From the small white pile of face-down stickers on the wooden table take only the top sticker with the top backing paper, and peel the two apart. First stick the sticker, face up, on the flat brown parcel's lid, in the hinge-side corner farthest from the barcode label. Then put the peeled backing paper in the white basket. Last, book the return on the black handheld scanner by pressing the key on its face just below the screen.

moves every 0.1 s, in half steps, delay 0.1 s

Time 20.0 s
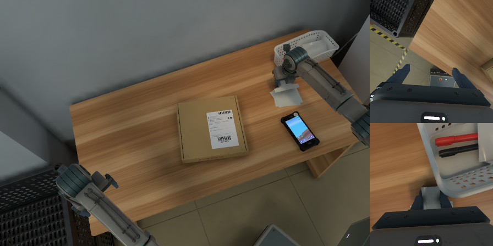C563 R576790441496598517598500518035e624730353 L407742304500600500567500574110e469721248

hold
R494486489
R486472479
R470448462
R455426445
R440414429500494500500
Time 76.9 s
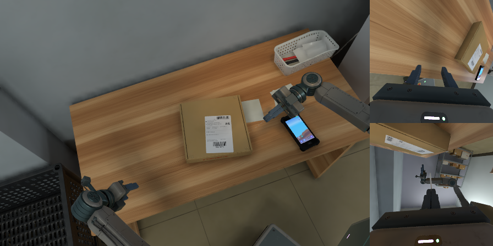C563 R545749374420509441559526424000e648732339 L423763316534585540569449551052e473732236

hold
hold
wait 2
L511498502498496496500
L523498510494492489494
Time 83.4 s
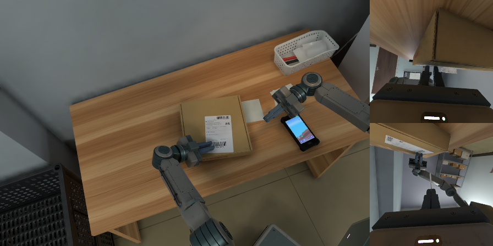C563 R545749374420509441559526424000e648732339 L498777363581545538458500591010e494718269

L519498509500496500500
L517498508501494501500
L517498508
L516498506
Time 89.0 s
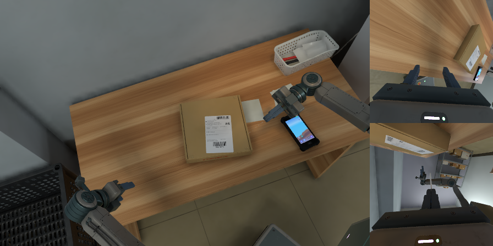C563 R545749375420509441559526424000e648732339 L422759315534585540568448552060e471730236

R471500506541490500500
R458502507558486499500
R447504514572482498500
R443504515581480498500
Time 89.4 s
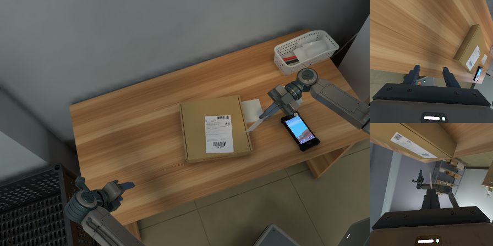C563 R541749376423522440563541434000e645733341 L422759315534585540568448552060e471730236

R439504520583478498500 L500498497
R439502520586476498500
R437502524585472496500
R436502523583470495500
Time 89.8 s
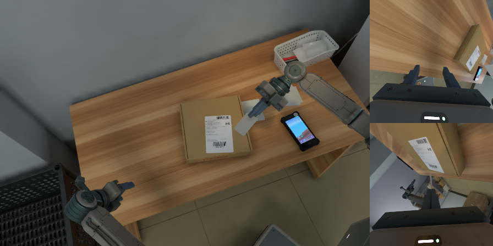C563 R531751379431549447570563466000e634735344 L422759315534585540568448552060e471730236

R437502524582468494500
R439502522580466492500
R440500521580464489500
R439498520579462488500
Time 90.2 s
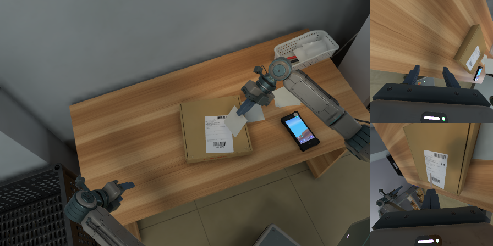C563 R521752383441571462574566508000e620738344 L421759315534585540568448552060e471730236

R439496520577460484500 L501498499
R437496521576458483500
R439498522573456480500
R439498522573456477500
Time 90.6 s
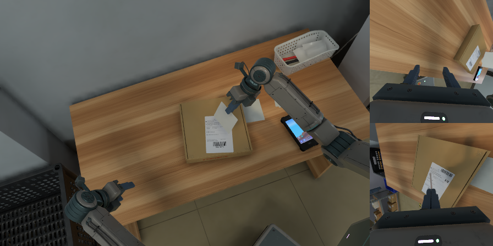C563 R512752386453587484573548549000e602741341 L422759315534585540568448552060e471730236

R440500521573454474500
R441502519572454471500
R442504522569454469500
R442504522566454466500
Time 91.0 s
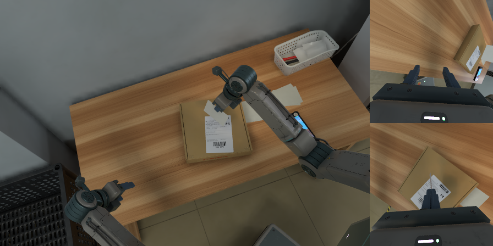C563 R502752390466594509561515578000e583742332 L421759315534585540568448552060e471730236

R440506524565454462500
R442508522565454459500
R440510521565454456500
R442510522563454455500
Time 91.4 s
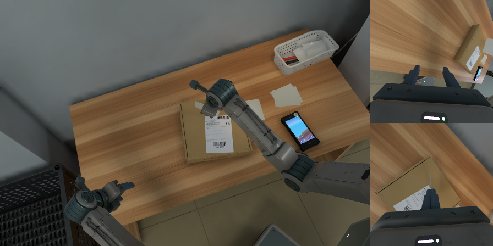C563 R493754394480592534538475589000e567741321 L421759315534585540568448552060e471730236

R440512521562456453500
R440518521562458453500
R447534522555462461500
R458548522544470470500
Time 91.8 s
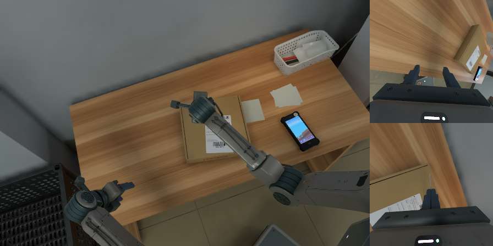C563 R483756397491580559508441581000e556739311 L421759315534585540568448552060e471730236

R474552520528480482500
R488548513
R496530507506496497500
R500516503
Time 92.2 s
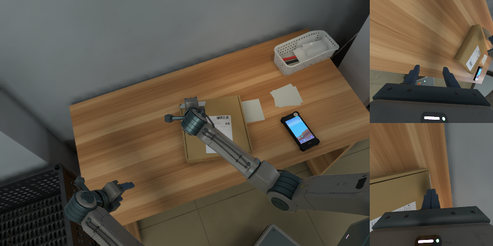C563 R478763400492571570492430571000e554739307 L421759315534585540568448551060e471730236

R501504501
hold
hold
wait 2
R503498500
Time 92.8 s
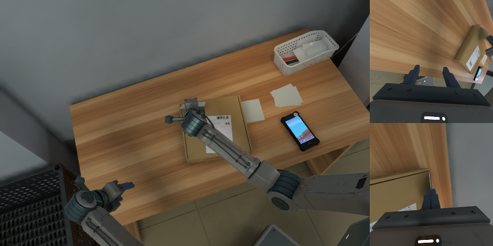C563 R478765401492571570492429570000e554739307 L421759315534585540568448551060e471730236

R504498501
hold
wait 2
R503500500
R503506500
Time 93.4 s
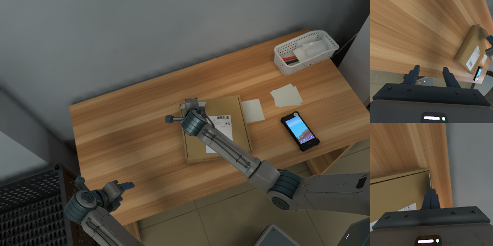C563 R479765401492571570492429570000e554739307 L421759315534585540568448551060e471730236

R504514498
R506522497
R505528494
R504530490
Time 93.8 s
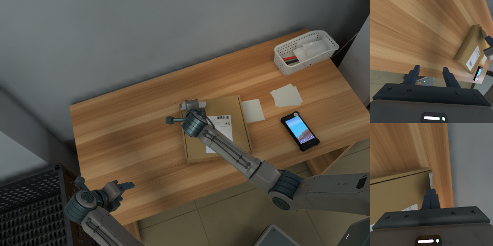C563 R479768401492571570492429570000e555740307 L421759315534585540568448551060e471730236

R504532487
R504532484
R505528486
R504526487
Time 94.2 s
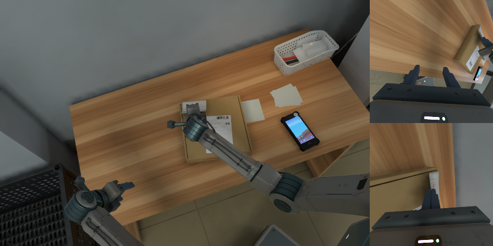C563 R479773399492571570492429570000e556741305 L421759315534585540568448551060e471730236

R504520490
R502514491
hold
hold
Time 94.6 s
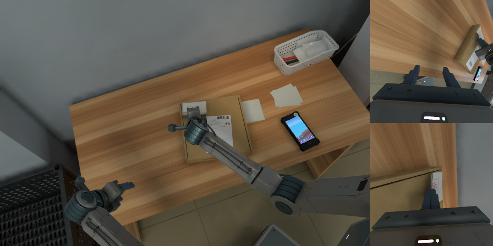C563 R479776398492570571492429570000e556742304 L421759315534585540568448551060e471730236

hold
R501498499500500500500
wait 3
R501498499500500500500
hold
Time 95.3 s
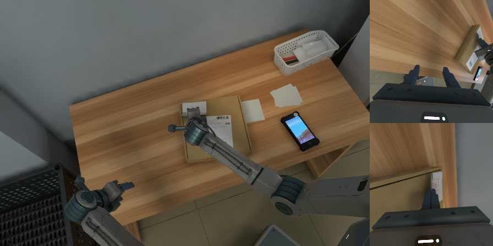C563 R479776398492570571492428569000e556742304 L421759315534585540568448551060e471730236

hold
hold
R501498499500500500510
R503498500
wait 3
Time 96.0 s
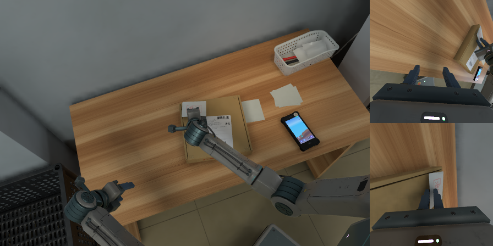C563 R479776397492570571492428569010e556742303 L421759315534585540568448552060e471730236

hold
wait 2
R501498493497500500500
R502498483496498499500
R503490470491498498500
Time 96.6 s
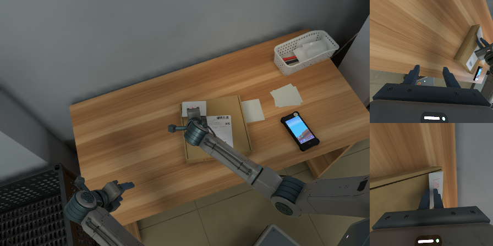C563 R480776397492570571492428569010e556742303 L421759315534585540568448551060e471730236

R504482463487498499500
R505474477479500497500
R501474499470500497503
R498482528472500496500
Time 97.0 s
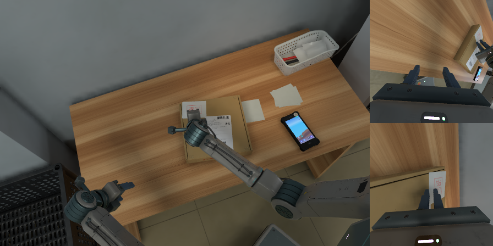C563 R480774393492574567491433574010e556742301 L421759315534585540568448551060e471730236

R496498545477500498490
R497510551
R498516547
R497512536
